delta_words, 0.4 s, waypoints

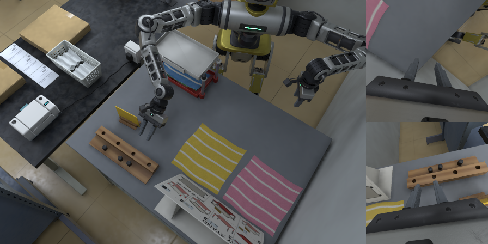R -168 1098 493, -42 69 -59, -82 -1 57, 32. L 474 1023 622, 0 100 0, 16 0 99, 41. Base. Camera 1236, -1 89 45, 100 1 0

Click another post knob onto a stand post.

R left 70 down 82 near 70 tipaway 0 L right 0 B500500500
